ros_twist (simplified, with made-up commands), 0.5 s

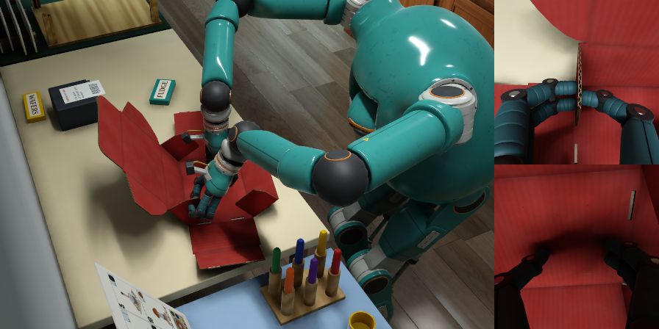R 500 -37 19, 3 -1 -100, -4 -100 1, 72, tips 0 -45 145, 12 44 146, -12 45 146. L 581 121 58, 51 -4 -86, -5 -100 2, 0, tips 0 9 129, 12 -6 129, -12 -6 130. Base. Camera 672 1051 1039, -17 -72 -67, -98 22 1

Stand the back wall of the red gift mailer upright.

right_twist: {linear: {x: 0.000, y: 0.000, z: 0.000}, angular: {x: 0.00, y: 0.00, z: 0.00}}
right_gripper: {position: 0.072}
right_thumb: {thumb_x: 0.000, thumb_y: 0.000, thumb_z: 0.000}
right_index: {index_x: 0.000, index_y: 0.000, index_z: 0.000}
right_middle: {middle_x: 0.000, middle_y: 0.000, middle_z: 0.000}
left_twist: {linear: {x: -0.050, y: 0.003, z: -0.046}, angular: {x: 0.00, y: -0.03, z: 0.01}}
left_gripper: {position: 0.000}
left_thumb: {thumb_x: 0.000, thumb_y: 0.000, thumb_z: 0.000}
left_index: {index_x: 0.000, index_y: 0.000, index_z: 0.000}
left_middle: {middle_x: 0.000, middle_y: 0.000, middle_z: 0.000}
cmd_vel: {linear: {x: 0.000, y: 0.000}, angular: {z: 0.000}}
